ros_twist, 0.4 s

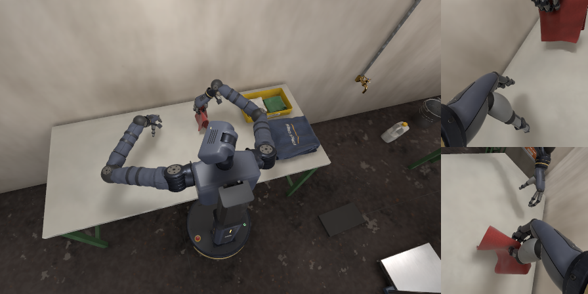R 566 -13 976, 2 0 -100, -7 100 0, 8, tips 15 40 123, 21 63 125, 4 63 125, -13 58 122, -27 60 110. L 537 289 943, 0 -1 -100, -87 50 0, 96, tips 15 12 123, 21 -101 126, 4 -106 126, -13 -107 122, -28 -105 102. Base. Camera -368 184 2170, 47 -18 -87, -28 -96 5

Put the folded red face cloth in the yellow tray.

right_twist: {linear: {x: -0.011, y: -0.060, z: 0.049}, angular: {x: 0.00, y: 0.00, z: -0.19}}
right_gripper: {position: 0.000}
right_thumb: {thumb_x: 0.000, thumb_y: 0.000, thumb_z: 0.000}
right_index: {index_x: 0.000, index_y: 0.000, index_z: 0.000}
right_middle: {middle_x: 0.000, middle_y: 0.000, middle_z: 0.000}
right_ring: {ring_x: 0.000, ring_y: 0.000, ring_z: 0.000}
right_little: {little_x: 0.000, little_y: 0.000, little_z: 0.000}
left_twist: {linear: {x: 0.000, y: 0.000, z: 0.000}, angular: {x: 0.00, y: 0.00, z: 0.00}}
left_gripper: {position: 0.096}
left_thumb: {thumb_x: 0.000, thumb_y: 0.000, thumb_z: 0.000}
left_index: {index_x: 0.000, index_y: 0.000, index_z: 0.000}
left_middle: {middle_x: 0.000, middle_y: 0.000, middle_z: 0.000}
left_ring: {ring_x: 0.000, ring_y: 0.000, ring_z: 0.000}
left_little: {little_x: 0.000, little_y: 0.000, little_z: 0.000}
cmd_vel: {linear: {x: 0.000, y: 0.000}, angular: {z: 0.000}}
